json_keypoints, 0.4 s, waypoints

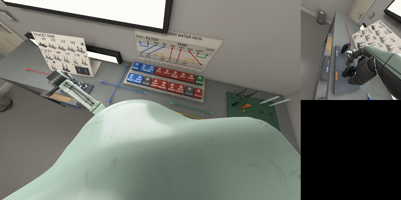R 639 388 989, 2 0 -100, 91 42 1, 18, tips 3 30 149, 36 81 151, 8 54 91, -13 49 81. Base. Camera 86 -20 1641, 38 -14 -91, -34 -94 0
{"arm": {"points": [637.2, 387.9, 1109.1, 621.9, 379.6, 988.9, 656.3, 395.7, 989.4], "thumb": [3.1, 30.3, 149.3], "index": [36.3, 81.4, 150.9], "middle": [8.3, 53.6, 91.3], "ring": [-13.4, 49.4, 80.9]}, "base": [0.0, 0.0, 0.000]}

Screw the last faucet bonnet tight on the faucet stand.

{"arm": {"points": [637.2, 387.9, 1109.2, 630.0, 383.4, 989.0, 648.1, 391.9, 989.3], "thumb": [3.9, 45.2, 148.8], "index": [36.6, 67.2, 149.4], "middle": [8.3, 53.6, 91.0], "ring": [-13.4, 49.4, 80.1]}}
